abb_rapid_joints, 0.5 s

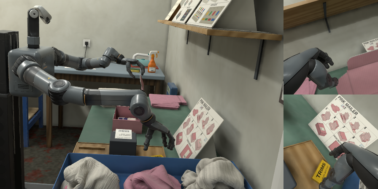R joints 58 53 -38 47 85 -60 -29, 738 -439 80, 1 0 -100, 92 40 1, 87, tips 17 -6 124, 28 96 126, 6 100 125, -17 99 121. L joints 35 68 -30 127 28 -57 80, 629 167 272, 47 -35 -81, -88 -15 -45, 40, tips 17 -19 124, 26 -75 125, 6 -75 124, -15 -75 121. Torso joints 587. Base. Camera 636 -1641 626, 1 97 -26, 100 1 8
T_ROB_R: MoveAbsJ [58.1,53.3,-38.1,46.8,84.6,-59.9,-29.3], vmax, fine, tool0;
T_ROB_R: g_MoveTo 87.1;
T_ROB_R: Set_thumb [17.1,-5.9,123.7];
T_ROB_R: Set_index [28.0,95.8,126.5];
T_ROB_R: Set_middle [5.6,99.6,124.5];
T_ROB_R: Set_ring [-17.3,99.2,120.8];
T_ROB_L: MoveAbsJ [35.4,68.0,-30.3,126.7,28.2,-56.7,80.4], vmax, fine, tool0;
T_ROB_L: g_MoveTo 39.8;
T_ROB_L: Set_thumb [17.1,-18.6,123.5];
T_ROB_L: Set_index [26.1,-74.9,124.6];
T_ROB_L: Set_middle [5.6,-74.7,124.2];
T_ROB_L: Set_ring [-15.1,-75.4,121.2];
Set_torso [586.8];
Set_base [0.0,0.0,0.0];

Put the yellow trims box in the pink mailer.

T_ROB_R: MoveAbsJ [55.8,49.2,-37.8,41.9,84.1,-55.5,-32.9], vmax, fine, tool0;
T_ROB_R: g_MoveTo 87.3;
T_ROB_R: Set_thumb [17.3,-6.0,123.1];
T_ROB_R: Set_index [28.8,99.7,124.8];
T_ROB_R: Set_middle [5.6,100.0,124.5];
T_ROB_R: Set_ring [-17.7,99.2,120.7];
T_ROB_L: MoveAbsJ [35.4,68.0,-30.3,126.8,28.2,-56.7,80.4], vmax, fine, tool0;
T_ROB_L: g_MoveTo 40.0;
T_ROB_L: Set_thumb [17.2,-18.6,123.5];
T_ROB_L: Set_index [26.0,-75.4,124.6];
T_ROB_L: Set_middle [5.6,-74.6,124.2];
T_ROB_L: Set_ring [-15.2,-75.8,121.2];
